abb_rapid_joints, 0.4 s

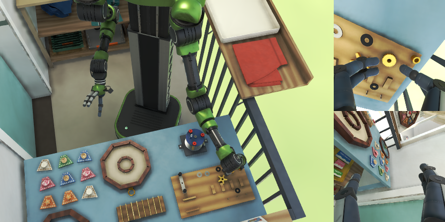R joints -10 -45 138 7 -49 12, 392 -169 153, 99 7 -15, 16 -26 95, 126, tips 0 -75 146, 12 74 147, -12 74 147. L joints 39 30 66 -40 -101 -87, 464 624 39, 0 0 -100, -76 65 0, 39, tips 0 29 130, 12 -28 131, -12 -28 131. Torso joints 683. Base. Camera 1038 372 1674, -44 -10 -89, -27 96 3
T_ROB_R: MoveAbsJ [-10.2,-45.3,137.7,7.3,-49.3,11.8], vmax, fine, tool0;
T_ROB_R: g_MoveTo 126.1;
T_ROB_R: Set_thumb [0.0,-74.9,145.6];
T_ROB_R: Set_index [11.5,73.7,146.7];
T_ROB_R: Set_middle [-11.5,73.7,146.7];
T_ROB_L: MoveAbsJ [39.3,30.0,66.5,-40.3,-101.5,-86.7], vmax, fine, tool0;
T_ROB_L: g_MoveTo 39.2;
T_ROB_L: Set_thumb [0.0,28.7,129.8];
T_ROB_L: Set_index [11.5,-27.7,131.2];
T_ROB_L: Set_middle [-11.5,-27.5,130.9];
Set_torso [683.1];
Set_base [0.0,0.0,0.0];

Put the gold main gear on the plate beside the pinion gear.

T_ROB_R: MoveAbsJ [-10.3,-45.3,137.7,7.3,-49.3,11.9], vmax, fine, tool0;
T_ROB_R: Set_thumb [0.0,-74.8,145.6];
T_ROB_R: Set_index [11.5,73.6,146.8];
T_ROB_R: Set_middle [-11.5,73.6,146.8];
T_ROB_L: MoveAbsJ [39.3,30.3,65.6,-40.2,-101.3,-86.0], vmax, fine, tool0;
T_ROB_L: g_MoveTo 39.0;
T_ROB_L: Set_index [11.5,-27.8,131.1];
T_ROB_L: Set_middle [-11.5,-27.6,130.8];
Set_base [0.1,-0.2,0.0];
